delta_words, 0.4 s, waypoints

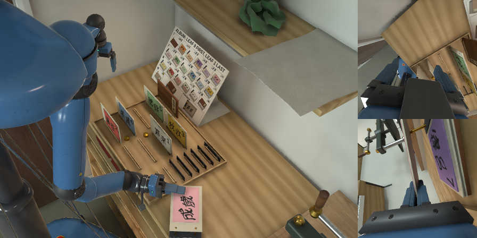R 23 1248 839, 98 3 -21, 1 99 17, 9. L -330 1110 1407, 0 100 0, 98 0 -21, 94. Base. Camera 2136, 1 72 70, 100 -1 0

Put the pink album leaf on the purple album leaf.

R down 4 away 1 tipaway 0 close 8 L right 0 B500500500
